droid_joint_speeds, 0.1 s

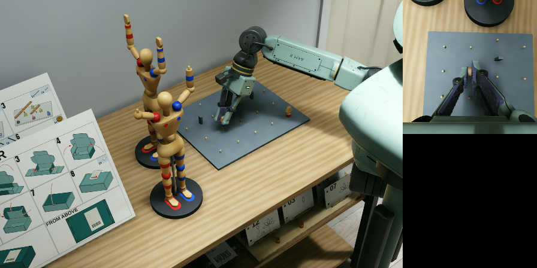R joints 56 79 -79 91 -78 87 -57, 765 -2 58, -2 44 -90, 100 3 0, 7. Torso joints 605. Base. Camera -206 700 1058, 63 -40 -66, -57 -82 -5

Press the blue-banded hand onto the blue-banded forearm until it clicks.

[-0.03, 0.26, 0.24, 0.05, 0.25, 0.19, 0.19, 1.00, 0.000, 0.000, 0.000, 0.00]
